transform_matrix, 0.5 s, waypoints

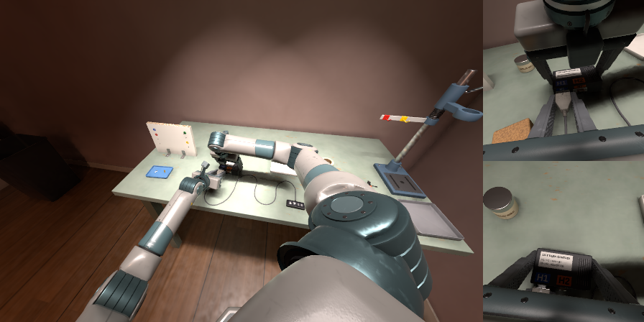R 637 -478 22, 20 -41 -89, -90 -44 0, 109. L 636 -398 21, 38 -78 -50, -90 -44 -1, 32. Camera 117 -62 625, 55 -52 -65, -69 -72 0
right matrix: 0.396 -0.897 0.198 0.637 -0.798 -0.443 -0.408 -0.478 0.454 0.003 -0.891 0.022; gripper: 0.109
left matrix: 0.217 -0.897 0.384 0.636 -0.452 -0.441 -0.776 -0.398 0.866 -0.006 -0.501 0.021; gripper: 0.032

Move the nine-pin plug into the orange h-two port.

right matrix: 0.396 -0.896 0.199 0.637 -0.799 -0.444 -0.406 -0.478 0.452 0.002 -0.892 0.022; gripper: 0.095
left matrix: 0.217 -0.902 0.374 0.632 -0.449 -0.433 -0.782 -0.388 0.867 0.001 -0.499 0.021; gripper: 0.018
